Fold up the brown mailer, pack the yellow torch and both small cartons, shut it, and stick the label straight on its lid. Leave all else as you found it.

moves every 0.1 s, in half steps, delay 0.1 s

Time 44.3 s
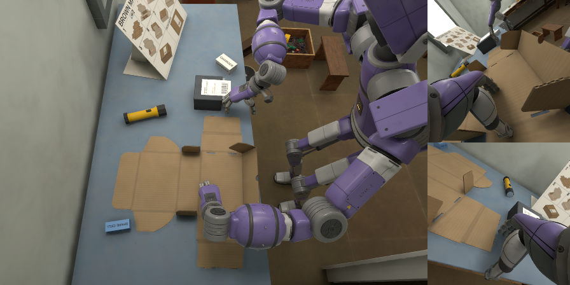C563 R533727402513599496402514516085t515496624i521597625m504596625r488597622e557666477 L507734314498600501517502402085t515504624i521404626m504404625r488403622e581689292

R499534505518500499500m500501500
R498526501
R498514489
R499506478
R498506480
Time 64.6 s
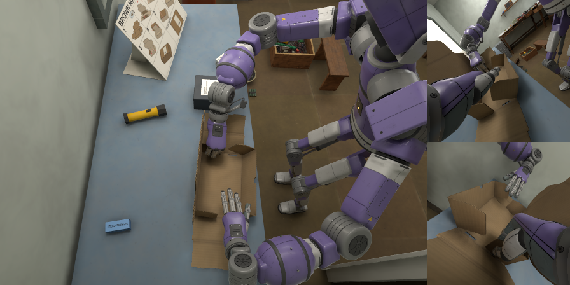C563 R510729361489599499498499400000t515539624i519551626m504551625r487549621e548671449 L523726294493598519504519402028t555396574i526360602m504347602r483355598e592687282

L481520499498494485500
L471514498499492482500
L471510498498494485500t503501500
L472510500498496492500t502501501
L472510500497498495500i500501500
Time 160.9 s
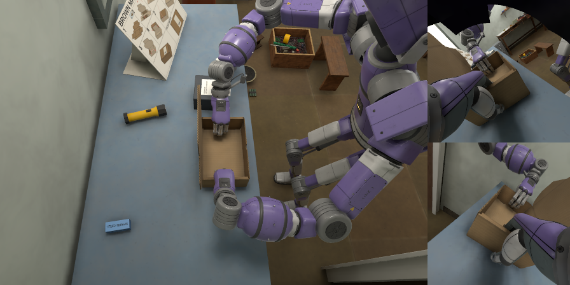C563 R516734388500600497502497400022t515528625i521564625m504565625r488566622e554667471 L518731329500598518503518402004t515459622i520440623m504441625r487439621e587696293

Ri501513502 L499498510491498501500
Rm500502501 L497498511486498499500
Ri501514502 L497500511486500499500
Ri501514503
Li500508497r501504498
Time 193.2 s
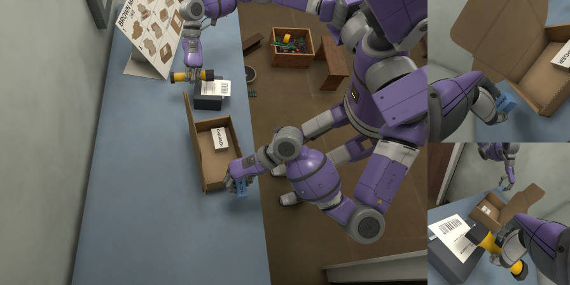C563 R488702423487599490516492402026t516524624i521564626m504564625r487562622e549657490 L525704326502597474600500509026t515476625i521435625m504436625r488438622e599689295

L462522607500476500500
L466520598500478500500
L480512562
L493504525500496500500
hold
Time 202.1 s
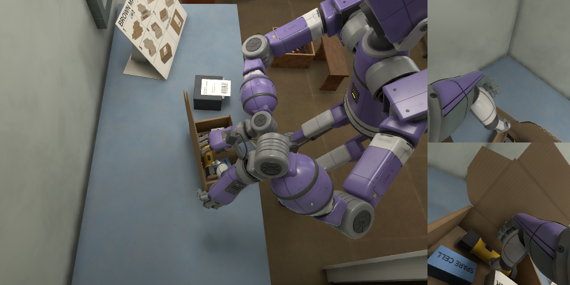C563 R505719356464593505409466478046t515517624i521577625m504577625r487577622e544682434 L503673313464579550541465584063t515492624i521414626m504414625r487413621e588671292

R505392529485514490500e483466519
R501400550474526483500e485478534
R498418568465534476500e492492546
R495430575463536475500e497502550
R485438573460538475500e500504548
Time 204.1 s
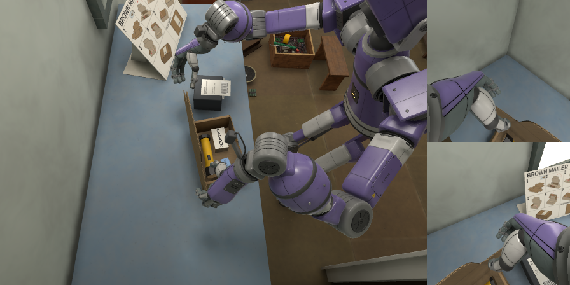C563 R483675392491579439425535556055t515512624i521582625m504582625r487582622e540673458 L501676315464579550540465584060t515489624i521415626m504414625r487415621e588672292

R495552459 L475552533m500501500
R495546464 L478546529
R496538470499502498500 L482538524502500499500
R495520484499512491500 L488520511507490492500
R496508498500522479500 L497506502511480482500
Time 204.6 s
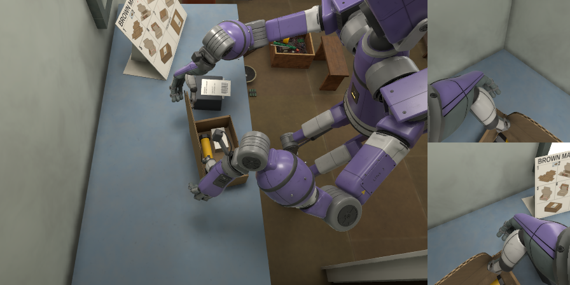C563 R481687383492579439428538558060t515510625i521584625m504584625r487584622e541679451 L496687322465579551538462585060t515491624i521416626m504415625r487415621e585678298

R498498504499526475500 L499498498511474480500
R499496503499528475500e489474474 L501498497513472479500e472480516
R501498502498530476500e489470481 L502498499513470479500e475474510
R502498499498530476500e488466484 L500498500511470480500t501499500e478468506
R503498498498530476500t503500500e488466484 L502498503512470481500e480468505
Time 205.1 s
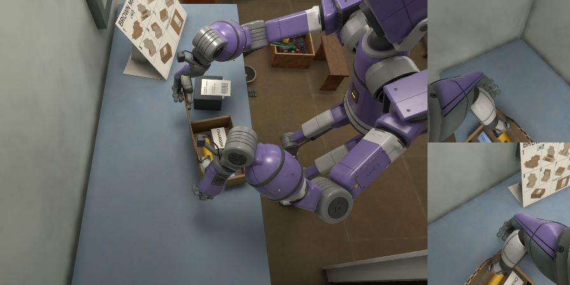C563 R481687383494579439451551571060t513509624i521584625m504584625r488586622e539674445 L496687322467579551511450586061t513491624i521416626m504415625r488414621e579674301

R507498496499530478500r500498499e490468483 L501498506514470480500t503499500e481470507
R509500492499532478500t504500500e492470482 L506498510514468480500t504499501e481470507
R515500489498530476500t504500500e493472481 L507500517512470481500r499503501e482474508
R521500481497528479500r499496500e495476480 L509502527512472481500t504501501r499504501e483480510
R530500471498524480500t503499500r499495500e497480479 L511502540512474484500r499505501e485482511
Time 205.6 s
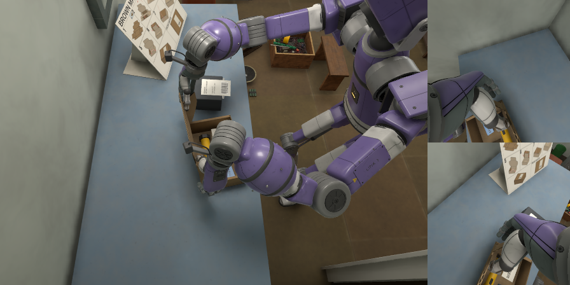C563 R483687382493579439482559579059t515510624i521584625m504584625r488588621e537666441 L497687324466579551480441579059t515489625i521416626m504415625r488412622e574667303

R540500465497516488500e497484488 L519500549508484491500r499506500e496486500
R548500463r499494501e497488499 L525500555e502486492
R549500460t499500500e497486502 L524502558t499498499i500501500r500501500e502484492
R543502459m500499500e497482495 L517502557500500500500t499494499i500504500m500502500r501501500e498480497
R528502468t499499500r501500500e498486492 L508502542r501501500e496486500
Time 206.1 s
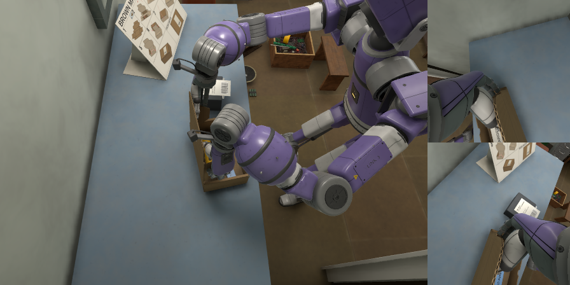C563 R493687373492579440494560580063t516510624i522589625m504586625r487582622e536662439 L503687336466579550469440574062t516489625i522411625m504414625r487415622e573663302

Rt499500500i499493500r501502500 Lt499503500i499505500m500501500r500500499
Ri499493500r500503500 Li499503500
Ri499493500r500502500 Li500503500r500499500
R501500497i499492501
hold
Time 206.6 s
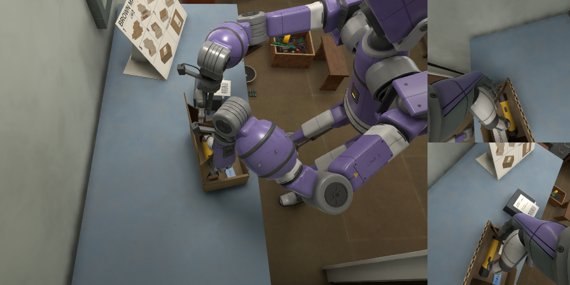C563 R496687371493579439494560580062t515509624i521587625m504585625r487584622e536660439 L503687340466579551469440574060t515490624i521414625m504416625r487415621e573661302

R500500500500500500500i500493500 L500500500500500500500i500504500
hold
hold
Li499504500
Ri501497500
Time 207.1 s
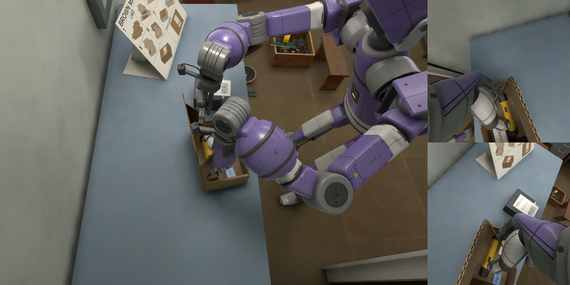C563 R496687371493579440495560580059t515509624i520582625m504585625r488584622e536660439 L503687340466580550469440574060t515491624i521415625m504416625r488415622e573661302

Ri501498500
R499500498 L498500501i500504500
Ri500499500e498492504 Le501490497
hold
Ri500499500
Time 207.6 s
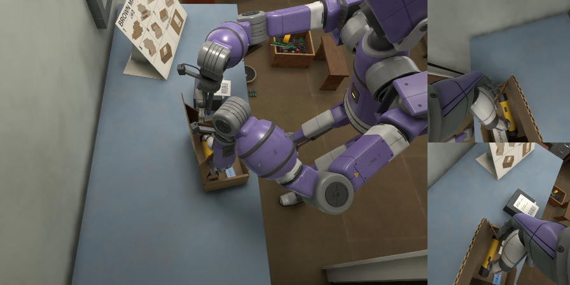C563 R496687370493579440494560580059t515509624i521583625m504585625r488584622e536660439 L503687340466579550469440574060t515491624i521416625m504416625r488415622e573660302

R499502498
Ri500499500
R501490506500498500500t500504500m500496500r500496500e498490508 L503490494i501503500
R504458530t500510500i500499500m500490500r500491500e491462537 L519458473500502500500e518458471
R504428546500494504500t500512500i500499500m500488500r500488500e489432557 L535432457498508501500e535430452
R502414540504480514500t500511500m500489500r500489500e493416555 L548438456493526504500e550430446
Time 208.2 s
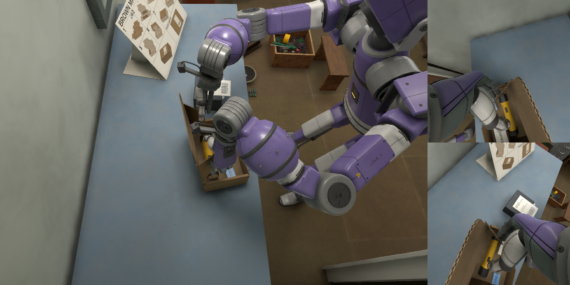C563 R496684372493579440494560580054t515513624i521583625m504580625r488580622e535656442 L504685338467580551469440574059t515491624i521417625m504416625r488415622e574657300

R502420515504466523500t500500499i500498500m500502500r500500499e499416538 L549470472487546505500i499500500e552448454
R497432495506458531500t500506499i500491500m500500499r500499500e503416526 L546496483483556507500i499498500e549468460
R495448480507454533500t500498500i500499500m500499500r500499500e505436513 L541510495483558507500i500497500e540490470
R496456472507452533500t500502501i500496500m500495500r500496500e505458501 L539516500482558506500e534504476
R496458470507452533500t500501501i500495500m500496500e504474500 L538516501483558507500e535506477
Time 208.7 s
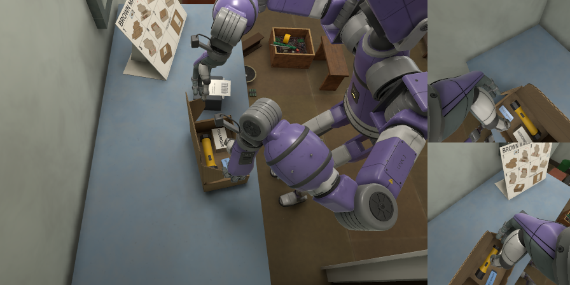C563 R496666376494581441459551575037t515523624i521577625m504573625r488572622e535636451 L516677331481584551503448586059t515491624i521417625m504416625r488415622e586645288

R496460470508452534500i500495500e502480503 L536520502482560508500e535506480
R496466470508452534500i500495500e503486505 L536522502482560508500e536506479
R496472470506454534500t500504499i500498500m500499500e502490508 L532522503482558508500
R495476471506454534500t501511497i500494499m500497499e501504509 L528520500483556507500
R495482471506452534500t500499500i500498500m500500501 L526522501483558507500
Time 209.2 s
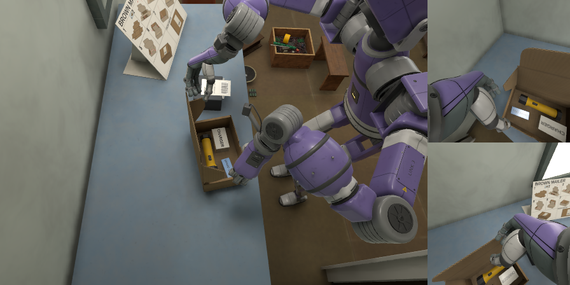C563 R495657368494583445419528552031t515525624i521572625m504569625r488570621e536631452 L526683331500591542550464579060t515491624i521416625m504416625r488415622e595647282

R495486471507452535500t499496501i500499500m500501500 L523524500483558507500
R497492471506454534500 L521528500483558507500
R497496471507454533500 L517528497483558507500
R497500471507454533500 L514530496482558508500
R496500470507452535500 L511530496482558508500
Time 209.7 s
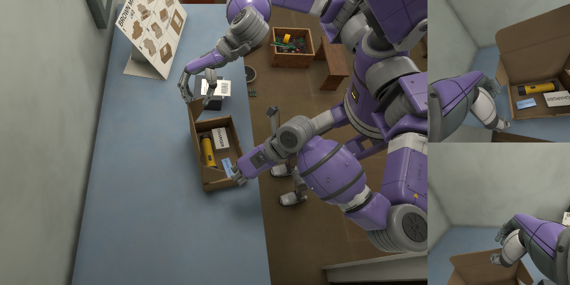C563 R494653361491585448401498514030t515524625i521569625m504569625r488570621e536634455 L533689330511596524586479547060t515491624i521416625m504416625r488415622e604649279

R496500470506452534500e501510518 L510532497482558508500
R497500474506458531500 L507534496482558508500
R496500486504476519500 L504536495483558507500
L504536495483558507500
L503534494482558508500
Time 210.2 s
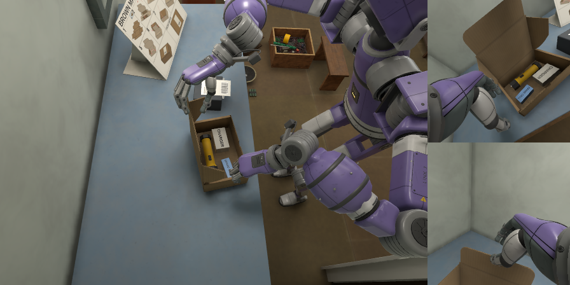C563 R493654354487585449406473478030t515524625i521569625m504569625r488570621e536636457 L535698328510599502599490500060t515491624i521416625m504416625r488415622e611652277

L504534495482558508500
L503536494482560508500
L503532494485550506500
L502518496491530505500
L502506499
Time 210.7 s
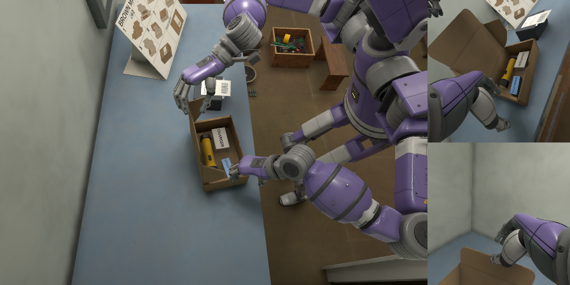C563 R493654354487585449406473478030t515524625i521569625m504569625r488570621e536636457 L535707326499599484588493453060t515491624i521416625m504416625r488415622e615654276

R502498499500498500500
hold
R500500500
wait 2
R498500501
L499500503
hold
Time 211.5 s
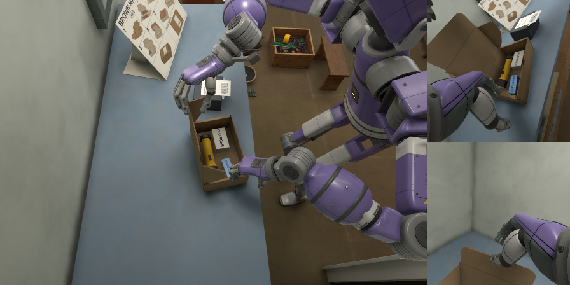C563 R493653354488585449407473477030t515524625i521569625m504569625r488570621e536636458 L535707326497599483586493449060t515491624i521416625m504416625r488415622e616654276

hold
hold
R495516499500500493500t500505500i500497500m500497500r500496500 L500508500
R487530498502500487500t500506500i500496500m500496500r500495500 L497516499
R487536498504500486500t500506500i500496500m500496500r500495500 L496522500
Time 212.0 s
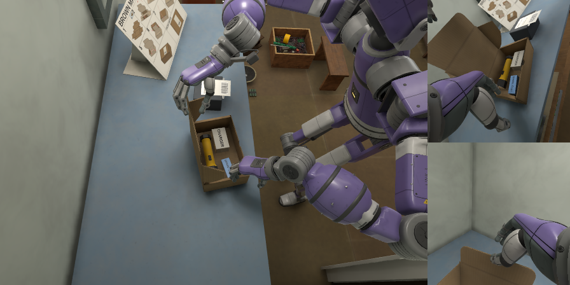C563 R492655354490585449406476477027t515527625i521568625m504568625r488568621e536637457 L535708326497599483586494449060t515491624i521416625m504416625r488415622e615654276

R492532498t500505500i500495500m500496500r500495500 L496522500
R497532499501500497500t500505500i500495500m500496500r500495500 L498520501
R500530500t500505500i500495500m500496500r500495500 L498516501
R501528502t500505500i500495500m500496500r500495500 L500514500
R503530501t500505500i500495500m500495500r500495500 L500514500
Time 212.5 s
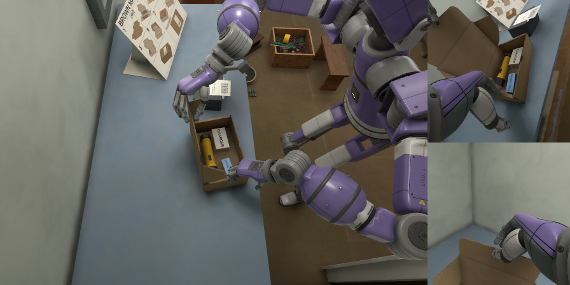C563 R491664354495586450405480476012t515535625i521561625m504562625r488560622e535641456 L534713326497599483586494449060t515491624i521416625m504416625r488415622e615656276

R503518501t500505500i500495500m500495500r500495500 L500510500
Rt500505500i500495500m500495500r500495500 L500506500499498498500
Rt500505500i500495500m500495500r500495500 L501506497
R497502499t500501499i500500499m500495500
R497502499501500502500t500503499i500497499m501500500r500499500
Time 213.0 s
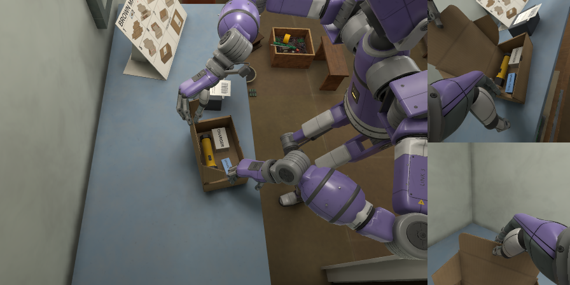C563 R491667354494586450405480477000t515539625i521555626m504554626r487552622e535643457 L534714327497599483586494450060t515491624i521417625m504416625r488415622e615657276

R503504501498500513500t500508497i499495498m500500499r500499499e501502509 Li500498501
R508504502493500527500t501513496i499493498m500499499r500498499
R514504504490500536500t501514495i499492497m500498498
R514504504490500536500i499491497
R515506503490500536500t500512496 Li500497500
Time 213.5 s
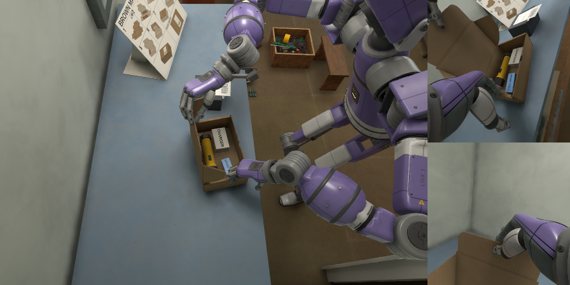C563 R493667355479582447410462478000t516541624i521556626m504554625r487552622e535646460 L534714327497599484586494449060t515491624i521417626m504416625r488415622e615657276

R516508504490500538500m500497499
R519512505490500538500i500489496e507544517
R521516504490500536500
R522520506490500536500
R521526504490500536500
